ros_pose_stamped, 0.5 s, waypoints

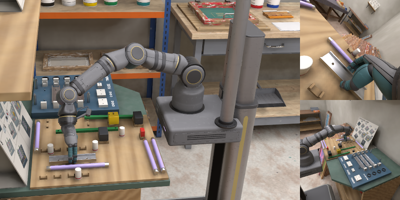R 548 298 23, 0 0 -100, -1 100 0, 33, tips 12 15 105, 18 60 106, 3 61 106. Base. Camera 564 1674 969, -18 -87 -46, -98 18 5
pose: {position: {x: 0.5483, y: 0.2979, z: 0.0225}, orientation: {x: -0.004, y: 1.000, z: 0.000, w: 0.001}}
gripper: {position: 0.0330}
thumb: {thumb_x: 0.0125, thumb_y: 0.0149, thumb_z: 0.1048}
index: {index_x: 0.0176, index_y: 0.0605, index_z: 0.1060}
middle: {middle_x: 0.0032, middle_y: 0.0606, middle_z: 0.1061}
base: {forward: 0.0000, left: 0.0000, turn_left: 0.000}

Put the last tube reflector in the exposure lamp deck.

pose: {position: {x: 0.5539, y: 0.2731, z: 0.0814}, orientation: {x: 0.035, y: 0.999, z: -0.001, w: 0.001}}
gripper: {position: 0.0168}
thumb: {thumb_x: 0.0136, thumb_y: 0.0300, thumb_z: 0.1011}
index: {index_x: 0.0178, index_y: 0.0511, index_z: 0.1033}
middle: {middle_x: 0.0032, middle_y: 0.0576, middle_z: 0.1039}
base: {forward: -0.0001, left: 0.0000, turn_left: 0.000}
